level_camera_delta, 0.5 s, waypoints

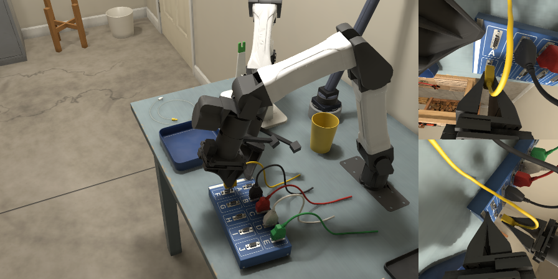R 86 722 732, -37 54 -75, 18 -75 -63, 0. L 33 695 685, -31 94 -10, 30 0 -95, 14. Camera 767, -1 63 77, 100 2 0

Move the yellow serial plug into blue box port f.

R500500500 L494500500497500508490
